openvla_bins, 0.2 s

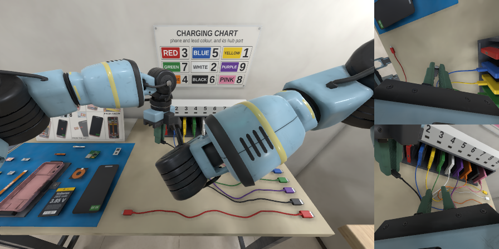R 12 71 424, 11 -4 99, 85 -52 -11, 24. L -103 53 466, -12 89 43, 45 -34 83, 12. Base. Head 0 37. Camera 426, 0 -80 -61

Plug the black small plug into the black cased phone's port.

120 131 122 139 130 102 55 155 119 124 117 145 144 1 128 128 128 128 128
